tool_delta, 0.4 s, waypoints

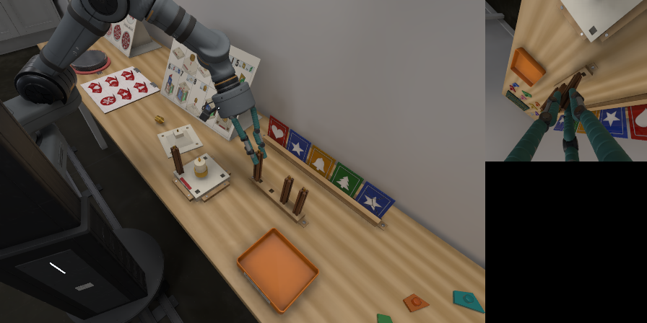R 53 552 496, 39 82 -42, -55 58 61, 21. Base. Camera 1490, 2 76 65, 100 -2 0

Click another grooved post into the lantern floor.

R544609408499503502479 B500500500
